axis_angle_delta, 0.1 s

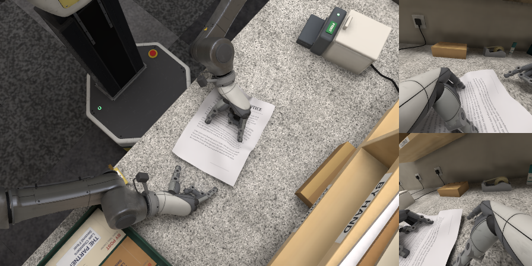R 559 -180 34, -13 73 -67, 99 15 -4, 71, tips 9 -8 133, 16 110 135, 7 47 80, -11 44 71. L 527 -15 16, 13 -60 -79, -97 -25 3, 64, tips 9 6 133, 16 -102 137, 7 -47 80, -11 -43 72. Camera 623 -233 953, -15 17 -97, 75 66 -1

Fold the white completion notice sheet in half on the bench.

right position: 0.0 0.0 0.0; gripper: 7.0; thumb: 0.0 0.0 0.0; index: 0.0 0.0 0.0; middle: 0.0 0.0 0.0; ring: 0.0 -0.1 0.0
left position: 0.0 0.0 -0.3; rotation: 0.35 0.79 0.51 0.3; gripper: 6.3; thumb: 0.1 -0.3 0.1; index: -0.1 -0.6 -0.2; middle: 0.0 0.0 0.0; ring: 0.0 0.0 0.0
